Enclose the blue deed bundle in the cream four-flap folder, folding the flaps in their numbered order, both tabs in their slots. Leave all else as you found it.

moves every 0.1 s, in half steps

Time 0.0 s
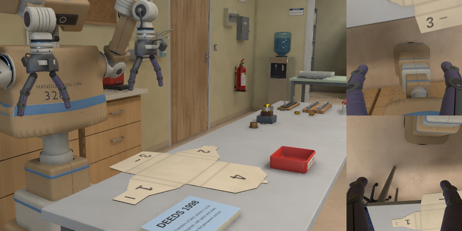C511 R412542504500600500561500579126t500426646i500574647e357465495 L478532560500600500439500421126t500575646i500426647e462463616

R500498504 L500498504
B502499501
B506497502
R500498500 B513494505
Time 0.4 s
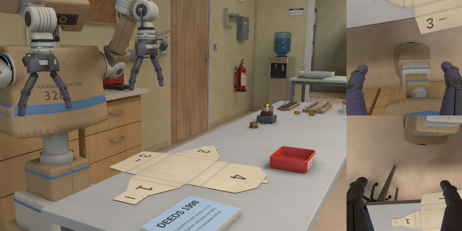C511 R413542503500600500561500579126t500426646i500574647e358465494 L478532559500600500439500421126t500575646i500426647e462463615

B520491507
B526488509
B530486511
B536484514
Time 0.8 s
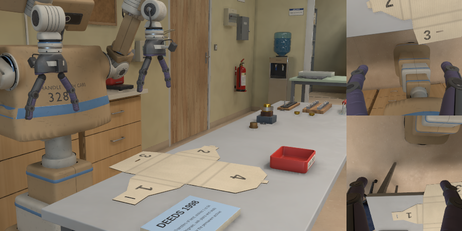C511 R421542493500600500559500581126t500426646i500574647e366465483 L485532551500600500441500419126t500575646i500426647e467464607

R498496503 B540482515
B543480516
B544480516
B545480516
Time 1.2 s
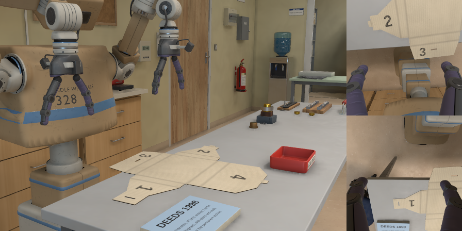C511 R437542476500600500554500584126t500426646i500574647e381465465 L499532537500600500446500416126t500575646i500426647e476464593

L497496505 B546479517
B544480517
B542481515
B539482514
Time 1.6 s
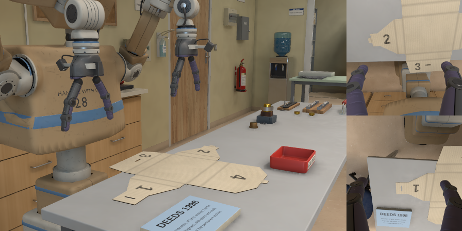C511 R453542460500600500550500586126t500426646i500574647e398465447 L511532524500600500450500414126t500575646i500426647e486463580

B535484513
B530486511
B524489509
B518492507
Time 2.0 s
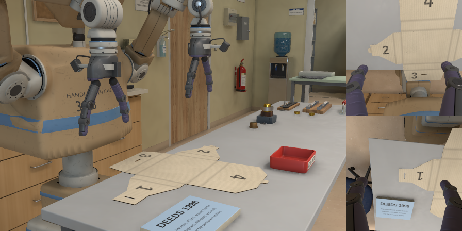C511 R464542451500600500547500588126t500426646i500574647e410465434 L520532516500600500453500412126t500575646i500426647e494463571

B511495504
B505497502
hold
hold
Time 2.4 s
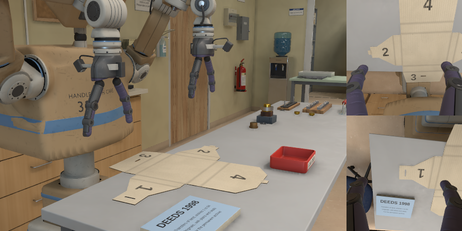C511 R466542449500600500547500588126t500426646i500574647e412465431 L521532515500600500453500412126t500575646i500426647e496463569

hold
hold
hold
hold
hold
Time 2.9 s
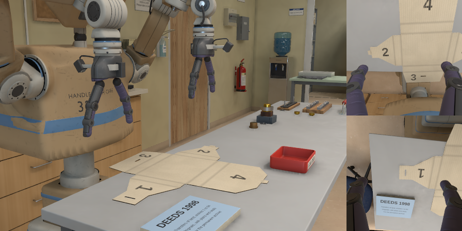C511 R466542449500600500547500588126t500426646i500574647e413465431 L521532515500600500453500412126t500575646i500426647e496463568

R507500497499492497500 L500500507
R515504490500484496500 L502502513
R524508484501476494500 L502506515
R532510477502470492500 L502508520497500501500
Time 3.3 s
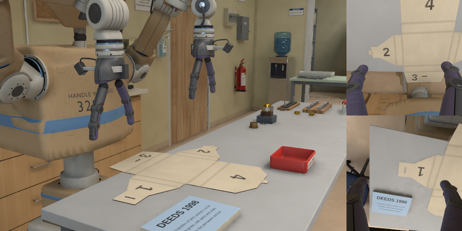C511 R469543447503600501537498593126t500426646i500574647e413466430 L522533517500600500453500412126t500575646i500426647e497463570

R534512474502466489500 L504510525
R536510475503464488500 L506512529
R534510474502464489500e515524479 L507514532499500502500
R535512472502464489500 L507516535
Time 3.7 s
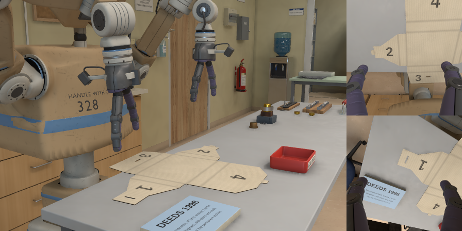C511 R477546441509599505511494599126t500426646i500574647e416470427 L523536522499600499453499412126t500575646i500426647e502463577

R537512473502466489500 L509516536497500501500
R536512475502466489500 L509518540497500501500
R536512475502464489500e521528484 L509518543497500501500
R536512475501464487500e521530484 L509518540
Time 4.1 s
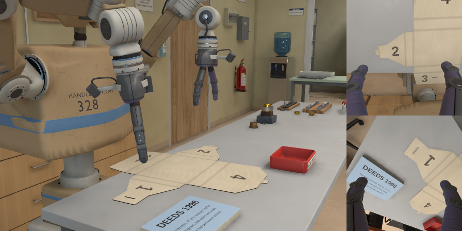C511 R485550435514598510485492598126t500426646i500574647e419475424 L526540530499600497453497412126t500575646i500426647e508464586

R535512472501464487500e522526490 L508518537499500502500
R535510472502464489500e527526493 L508518537499500502500
R535512472502464489500 L510518538497500501500
R537512473502464489500 L510518538497500501500
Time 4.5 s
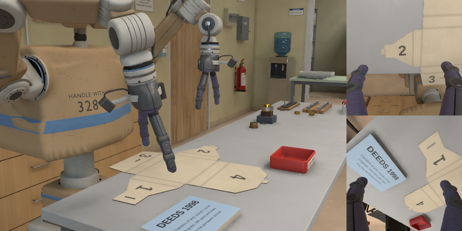C511 R493553428518597517458492591126t500426646i500574647e424480422 L528545537498600495453495412126t500575646i500426647e512467595

R537512473502464489500e538526502 L509518540
R535512472502464489500e542530504 L509516540499500502500
R535512472502464489500e548530510 L508516537
R534512474502466489500e551528516 L507516535497498501500
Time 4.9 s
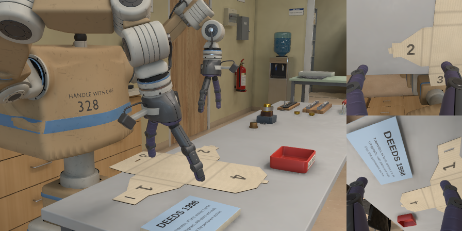C511 R501556422520595524435495576126t500426646i500574647e432485423 L530549545497600494453493412126t500575646i500426647e515469603

R532514477503466488500e552528522 L507514532
R528518480502466489500e554534523 L506514529499500502500
R526528480501472491500e552540522 L505510524
R522540483500482493500e543546514 L502508520
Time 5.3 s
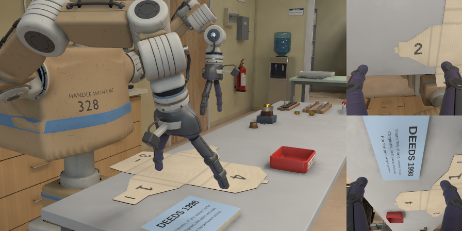C511 R508559418520593530420498560126t500426646i500574647e443491427 L532552551496600493454492412126t500575646i500426647e517471609

R513546489499490495500 L502506515
R502540497499498497500 L500502512497500501500
R497522501 L499500506
R495506504 L498498503500500500500
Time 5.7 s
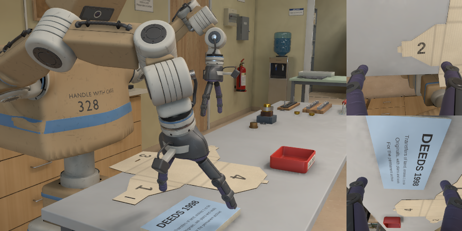C511 R510569415520593532416500555126t500426646i500574647e446497427 L532553553496600492454491412126t500575646i500426647e517473612

hold
hold
hold
hold
R496496502
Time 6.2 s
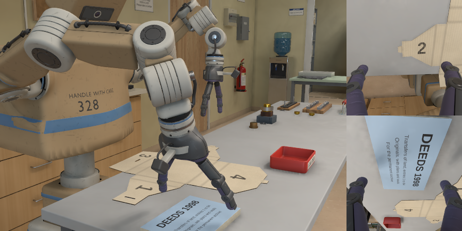C511 R510569416521593531416500555126t500426646i500574647e445497426 L532553554496600492454491412126t500575646i500426647e517472611

R495494504 L496496502
hold
hold
hold
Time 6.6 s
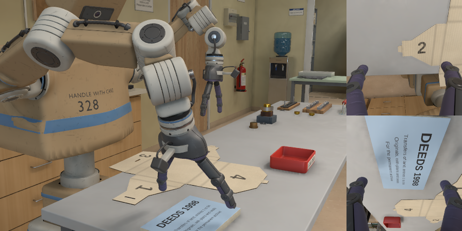C511 R510569416521593531417500555126t500426646i500574647e445497426 L532553554496600492454491412126t500575646i500426647e517472612

R495510504
R494522506
R494534506
R495540504
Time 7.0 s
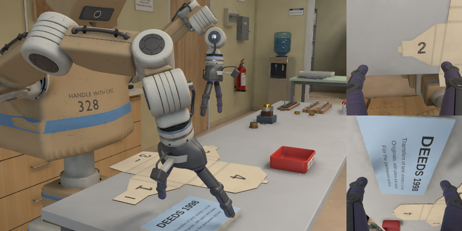C511 R510573416521593531416500555126t500426646i500574647e444499425 L532553554496600492454491412126t500575646i500426647e517472612

R495536504
R496524502
R496520502
R496516502
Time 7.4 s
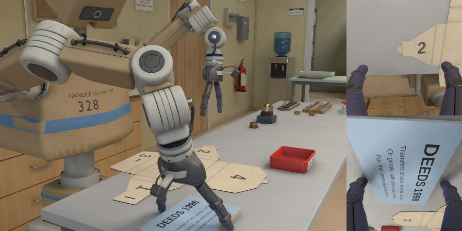C511 R510581417521593531416500555126t500426646i500574647e444503423 L532553554496600492454491412126t500575646i500426647e517472612

R496508502
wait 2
Rt500512500i500488500
Rt500508502i500490503
Rt500514504i500479505
